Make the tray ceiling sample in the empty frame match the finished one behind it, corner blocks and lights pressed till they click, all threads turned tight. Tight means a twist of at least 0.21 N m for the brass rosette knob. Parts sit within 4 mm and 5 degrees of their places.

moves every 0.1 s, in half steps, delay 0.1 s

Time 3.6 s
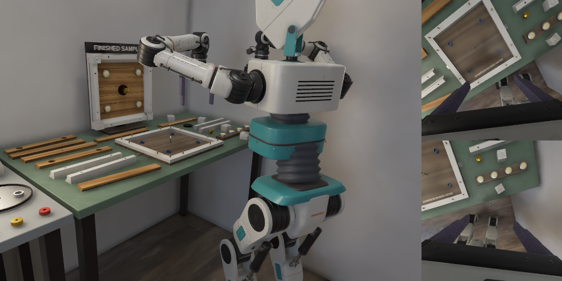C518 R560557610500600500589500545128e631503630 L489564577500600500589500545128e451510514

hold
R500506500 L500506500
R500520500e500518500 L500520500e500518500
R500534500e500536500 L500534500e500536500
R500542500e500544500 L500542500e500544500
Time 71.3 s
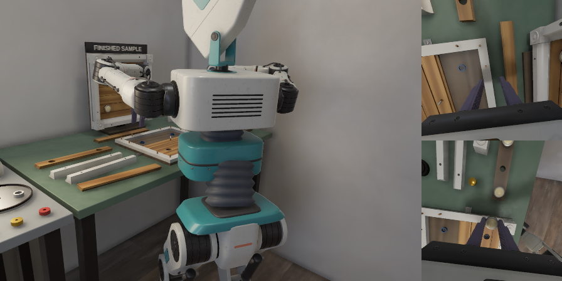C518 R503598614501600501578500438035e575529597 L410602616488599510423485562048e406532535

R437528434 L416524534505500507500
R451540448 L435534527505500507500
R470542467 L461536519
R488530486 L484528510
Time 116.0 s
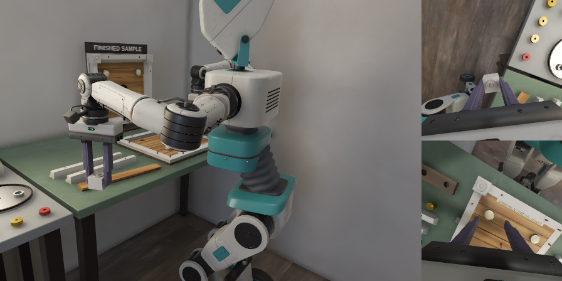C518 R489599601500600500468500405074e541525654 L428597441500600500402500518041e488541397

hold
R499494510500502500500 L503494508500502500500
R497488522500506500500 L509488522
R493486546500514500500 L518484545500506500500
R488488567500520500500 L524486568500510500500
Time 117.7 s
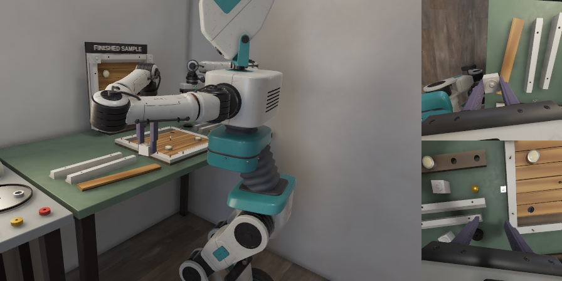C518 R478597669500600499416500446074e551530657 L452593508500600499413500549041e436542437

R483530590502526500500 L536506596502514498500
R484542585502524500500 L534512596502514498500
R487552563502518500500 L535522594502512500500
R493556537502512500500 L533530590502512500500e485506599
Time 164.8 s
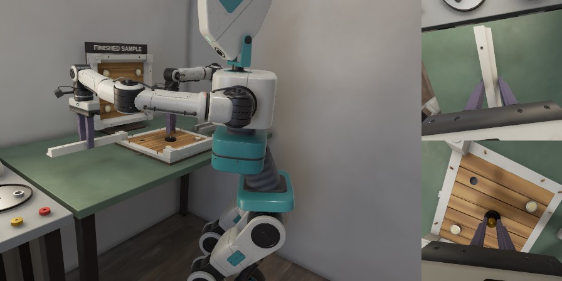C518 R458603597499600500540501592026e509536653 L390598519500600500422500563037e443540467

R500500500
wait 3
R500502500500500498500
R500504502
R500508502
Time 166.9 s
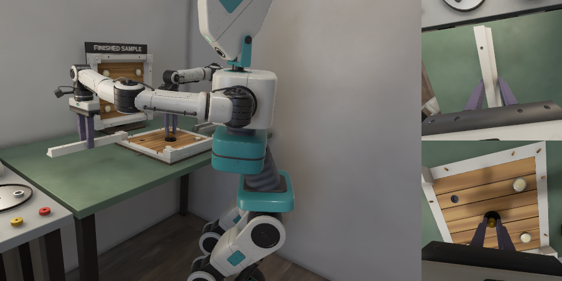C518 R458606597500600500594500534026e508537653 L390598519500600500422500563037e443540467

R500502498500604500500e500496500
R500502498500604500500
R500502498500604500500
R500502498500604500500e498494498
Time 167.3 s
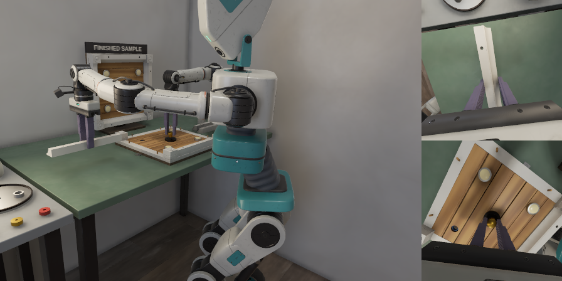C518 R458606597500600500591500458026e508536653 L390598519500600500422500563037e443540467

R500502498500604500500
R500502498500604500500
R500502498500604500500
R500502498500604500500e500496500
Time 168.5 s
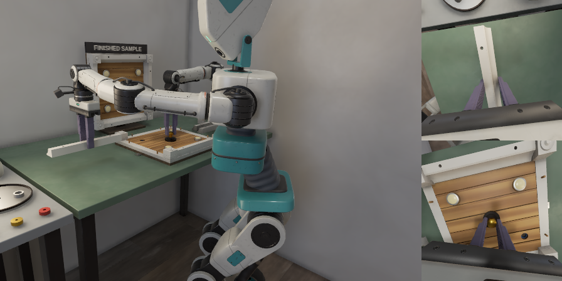C518 R458606597500600500406500466026e508535653 L390598519500600500422500563037e443540467

R500502498498604500500
R500502498498596500510
R500502498500560500500
hold
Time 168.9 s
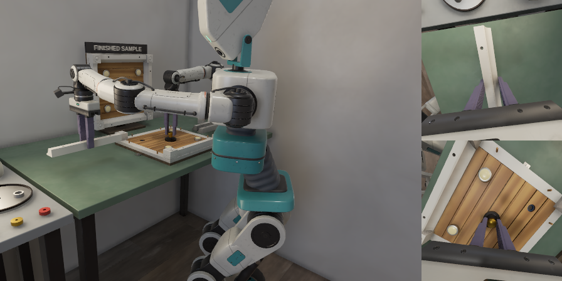C518 R458606597500600500407500537026e508534653 L390598519500600500422500563037e443540467

hold
R500502498498500500500
hold
hold
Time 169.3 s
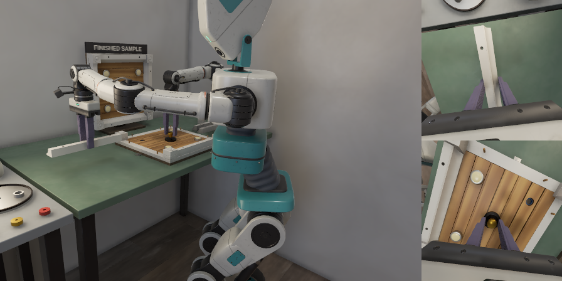C518 R458606596500600500409500541036e508534653 L390599519500600500422500563037e443540467

hold
R498500500500454500500
R500500500500408500500e500496500
R500498500500390500500
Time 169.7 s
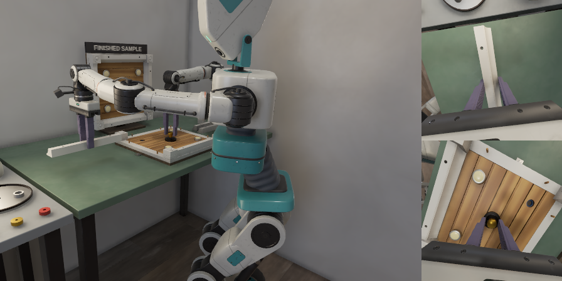C518 R458606596500600499402500518036e508534653 L390598519500600500422500563037e443540467

R500498500500390500500
R500502500500390500500
R500500500500390502500
R500500500500390502500e502498500
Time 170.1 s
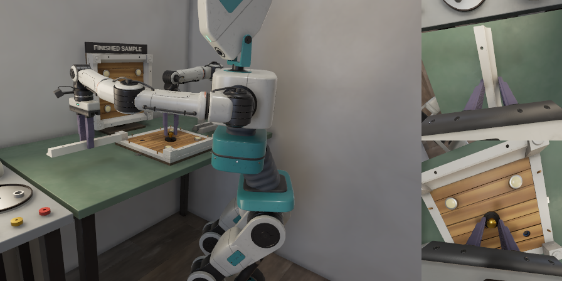C518 R458606596501600500421500439036e508535653 L390598519500600500422500563037e443540467

R500500500500392500500
R500500500500392500500
R500500500500390500500
R500500500500390500500e502500502
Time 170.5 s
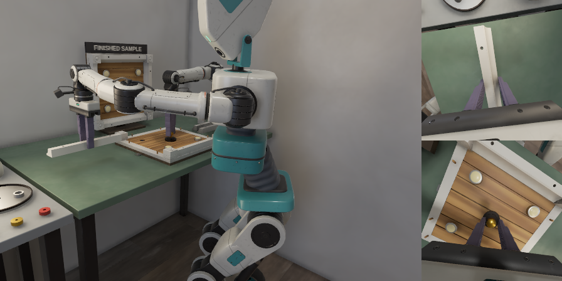C518 R458606597500600500491500400036e508536653 L390599519500600500422500563037e443540467

R500500500498390500500
R500500500498390500500
R500500500500392502500
R500500500500392502500e502498500
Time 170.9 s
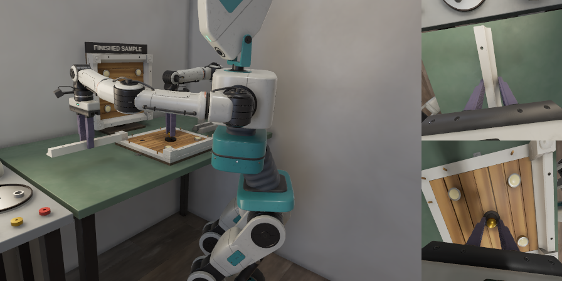C518 R458606597500600500568499426036e508536653 L390598519500600500422500563037e443540467

R500500500500390500500
R500500500500390500500
R500500500500390500500
R500500500500390500500e502500502
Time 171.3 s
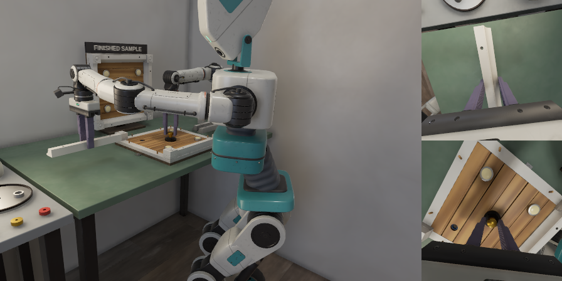C518 R458606596500600500600500500036e508537653 L390599519500600500422500563037e443540467

R500500500500392500500
R500500500500392500500
R500500500500390500500
R500500500500390500500e500498500
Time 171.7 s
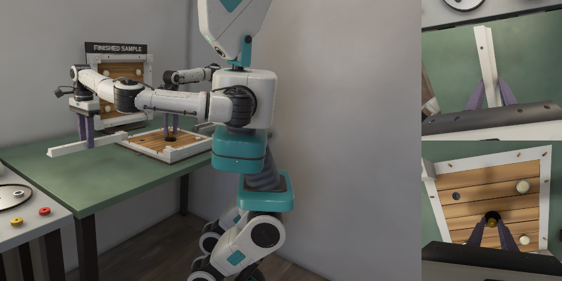C518 R458606596500600500568500574036e508537653 L390598519500600500422500563037e443540467

R500500500500390500500
R500500500500390500500
R500500500500392500500
R500500500500392502500e502496500
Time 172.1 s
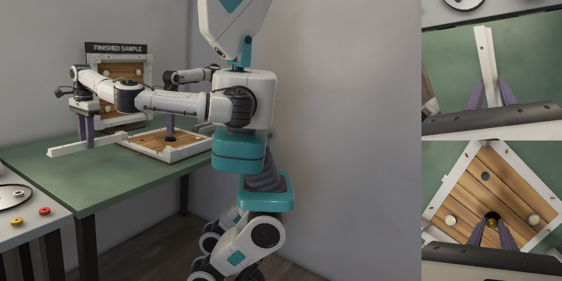C518 R458606596501600500491500600036e508538653 L390598519500600500422500563037e443540467

R500500500500398502500
R500500500500436500500
hold
R500500500500496500500
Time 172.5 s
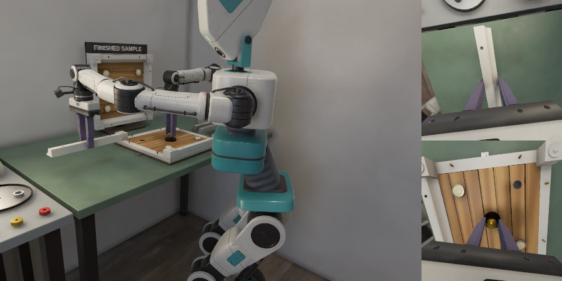C518 R458606597500600500437501578036e508537653 L390598519500600500422500563037e443540467

R500498500500500500480
hold
R500500500
hold
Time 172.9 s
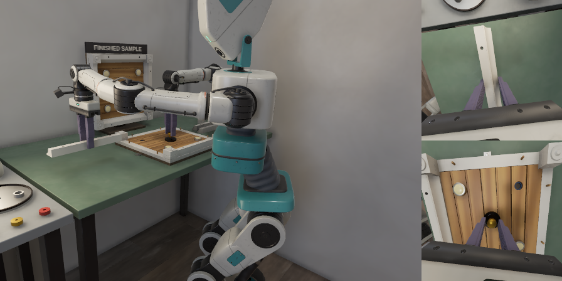C518 R458606597500600500437501577030e508537653 L390598519500600500422500563037e443540467

hold
hold
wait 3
R500500500500546500500
R500500500500592500500
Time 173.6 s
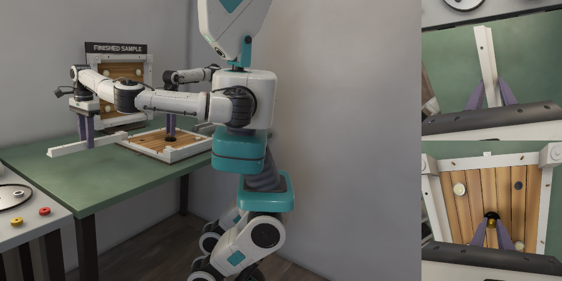C518 R458606597500600500448501585026e508538653 L390599519500600500422500563037e443540467

R502500500500608500500
R502500498500608500500e498496498
R502500498500610498500
R502500498500610498500
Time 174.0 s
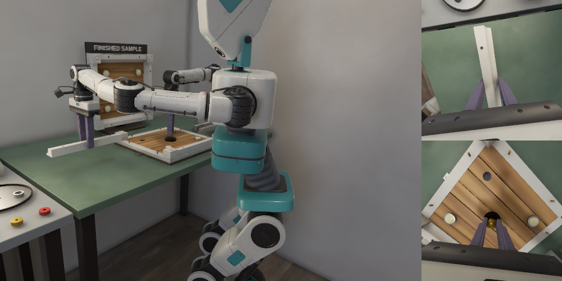C518 R458606597500600500527501596026e508537653 L390598519500600500422500563037e443540467

R502500498500610498500e500494500
R502502498500610498500
R501500496500608498500
R501500496500608498500
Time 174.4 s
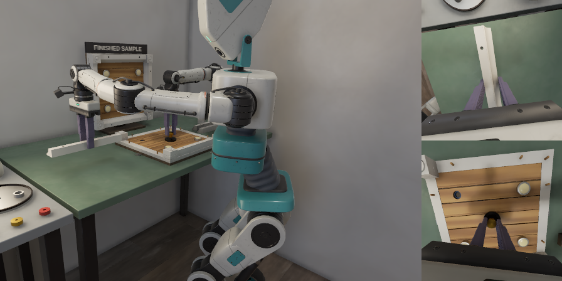C518 R458606597500600500589500545026e508537653 L390598519500600500422500563037e443540467

R501500496500610498500e498494500
R501500496500610498500
R501500496498610500500
R499500496498610500500
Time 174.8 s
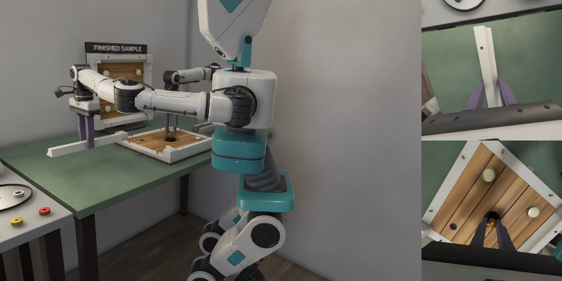C518 R458606597500600500589500454026e508536653 L390598519500600500422500563037e443540467

R499500496498608500500e498492498
R499500496498608500500
R499500496498610500500
R498500498500610500500
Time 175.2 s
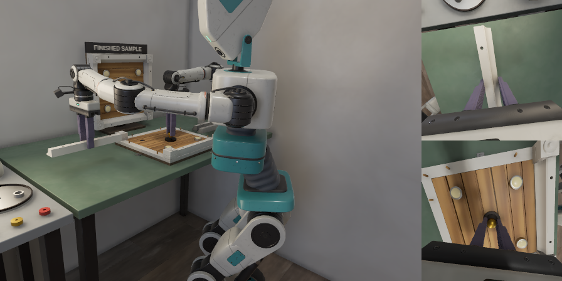C518 R459606597500600500536500407026e508535653 L390598519500600500422500563037e443540467

R498500498500610500500
R498500498500610500500e500494500
R498500498500610500500
R498500498500610500500
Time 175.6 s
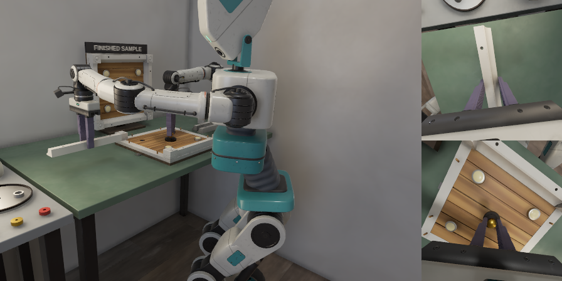C518 R459606597501600500456500410026e508535653 L390598519500600500422500563037e443540467

R498500500500610500500
R498500500500608500500e498494498
R498500500500608500500
R498500500500610500500
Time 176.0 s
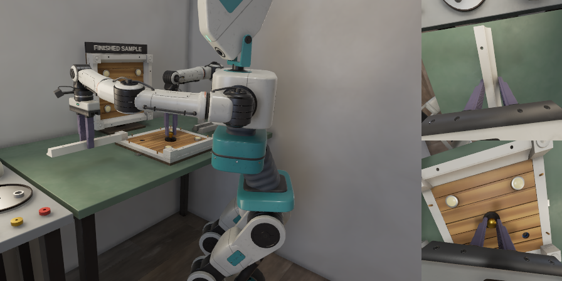C518 R458606597500600500404500472026e508534653 L390598519500600500422500563037e443540467

R498500500500610500500
R500500500500602500510e500492498
R500500500500564500500
hold
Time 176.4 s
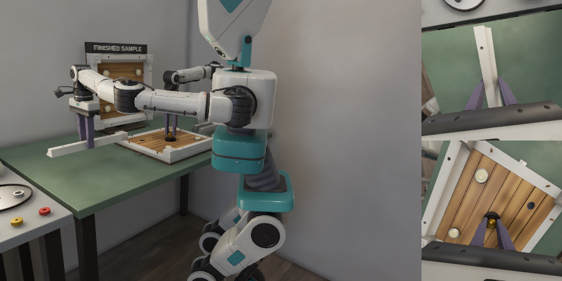C518 R458606596500600500408500539036e508533653 L390599519500600500422500563037e443540467

R500500500500504500500
hold
hold
R500500500500452500500
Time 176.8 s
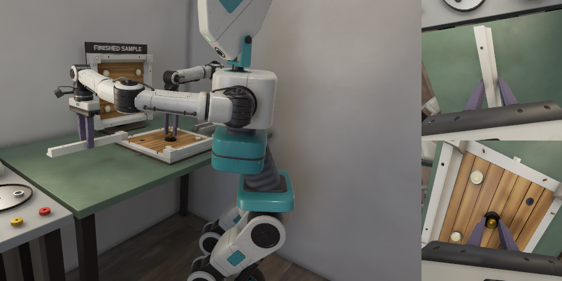C518 R458606596500600500409500541036e508534653 L390598519500600500422500563037e443540467

R500500500500406500500
R500500500500392500500
R500500500500392500500e502500502
R500500500500390500500
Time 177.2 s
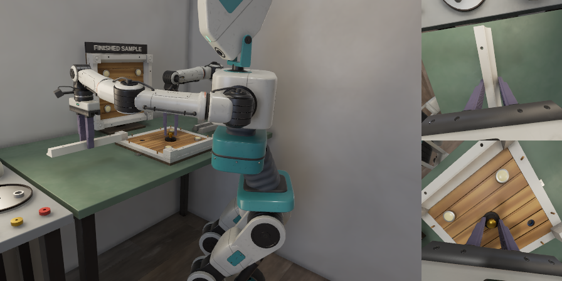C518 R458606596500600499406500467036e508534653 L390598519500600500422500563037e443540467

R500500500500390500500
R500500500500390502500
R502500500500390502500e502500500
R502500500500390500500
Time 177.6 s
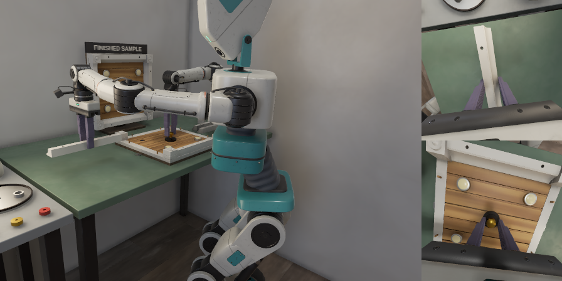C518 R458606597500600500461500408036e508535653 L390598519500600500422500563037e443540467

R500500500500392500500
R500502500500392500500
R500500500500390500500e500498500
R500500500500390500500
